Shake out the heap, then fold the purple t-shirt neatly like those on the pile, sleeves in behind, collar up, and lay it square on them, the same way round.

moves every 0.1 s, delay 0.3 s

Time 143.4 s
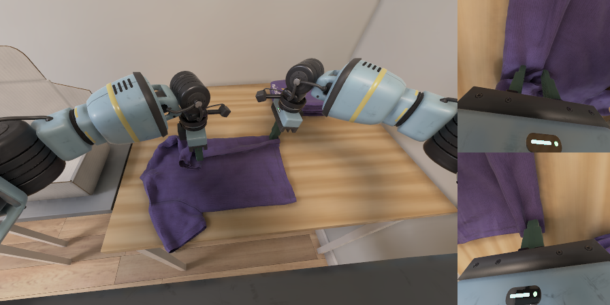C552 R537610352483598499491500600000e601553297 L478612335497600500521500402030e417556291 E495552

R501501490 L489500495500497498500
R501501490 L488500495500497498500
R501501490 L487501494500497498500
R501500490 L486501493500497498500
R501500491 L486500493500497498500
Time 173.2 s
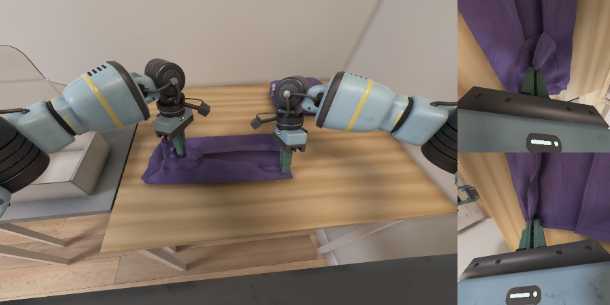C552 R541610320505589455492545589004e600553298 L466607334502597477465479409003e413553290 E495552

hold
R500499500502500500510 L500500500501500500510
R500499501504500500507 L500500500502500500509
R500498502504500501500 L500499500503500500500
R500498501504500501506 L500499500504500500515
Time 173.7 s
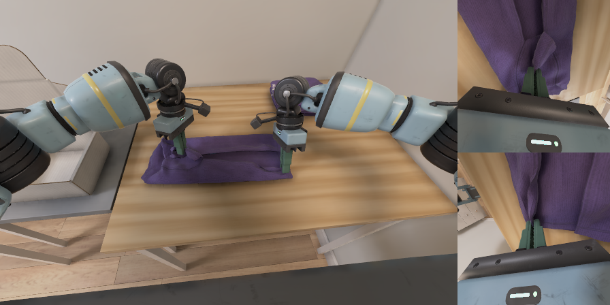C552 R541610320505589455492545589004e600553298 L467607334502597476464479409003e413553290 E495552

R500499501504500501500 L500499500504500500500
R499499502504500500506 L500500500503500500513
R499498502504500500500 L500500501503500500500
R500498501503500501500 L500500501503499500500
R500499501502500501500
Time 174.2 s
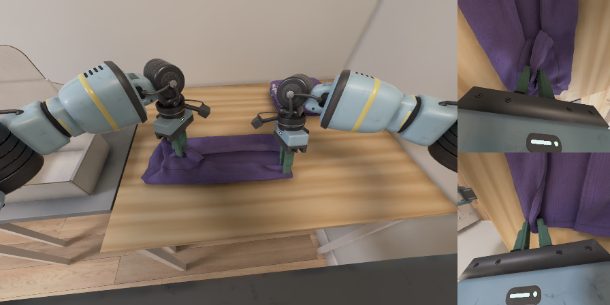C552 R541609321503592462491539592017e602552297 L467607334502598482464484408018e411553289 E495552

R500500500501500500500
hold
hold
hold
R500501501504500500500 L501500499503500501500
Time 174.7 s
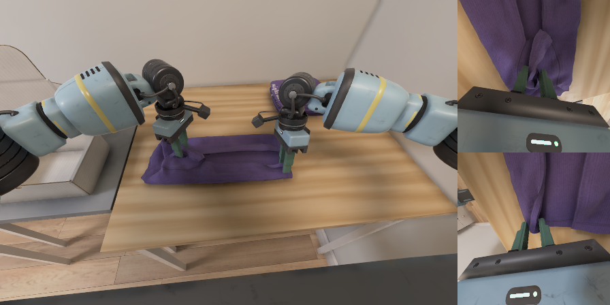C552 R541608321503594466491534594022e603551296 L467607334502599486465487407024e409553289 E495552

R500501501509500501500 L503501499507499501500
R500501500511500501500 L504501498508499501500
R500501501511500501500 L504501498508499501500
R500501502510500501500e510494495 L504501500508499501500
R500501502510500501500 L504502501507499501500e495496498
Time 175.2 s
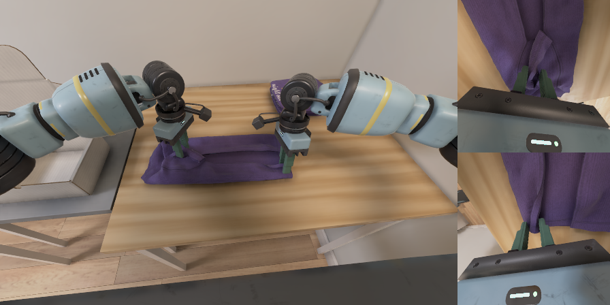C552 R541609321502597474491526596022e605551295 L467607334501600492466493406024e408553288 E495552

R500501502508500501500 L503501502506499500500
R500501503506500501500 L503500503504499500500
R500501505506500501500 L503501505503499500500
R500501506506500500500 L503502507504499500500
R499501507505500500500 L502501508504499500500
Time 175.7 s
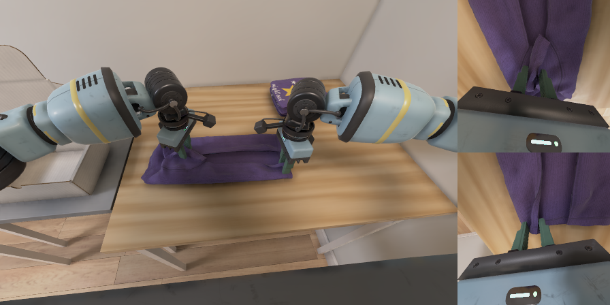C552 R541609322501600491491509599022e610549293 L469608334500600505468504405024e406552288 E495552

R498501508505500501500 L501501509503499501500
R499501509505500501500 L501500510504499501500
R500500509505500500500 L502500510504499500500
R499500509506500500500 L501500510504499500500
R499500508506500501500 L501501509503499500500
